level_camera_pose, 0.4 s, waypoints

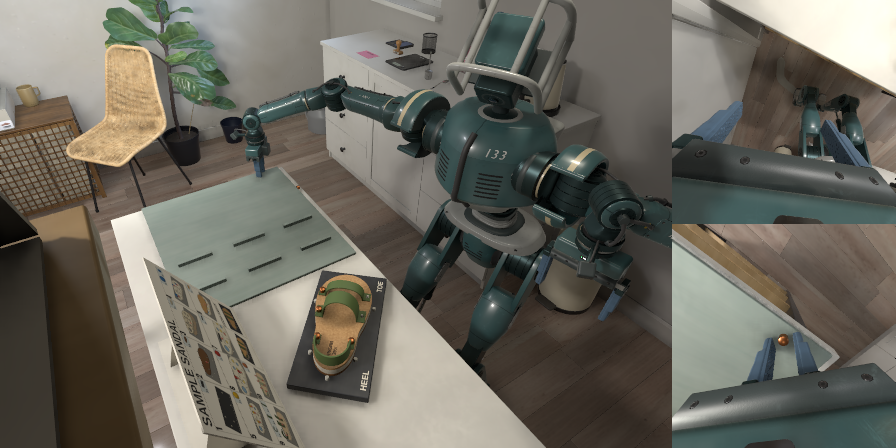R -295 852 1355, 0 100 0, 17 0 99, 26. L 429 624 545, 0 100 0, -66 0 75, 110. Base. Camera 876, -1 63 77, 100 2 0
R426713589500600500517500599026 L607656386500600500434500575110 B500500500

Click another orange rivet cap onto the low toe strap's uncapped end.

R426713589500600500517500599007
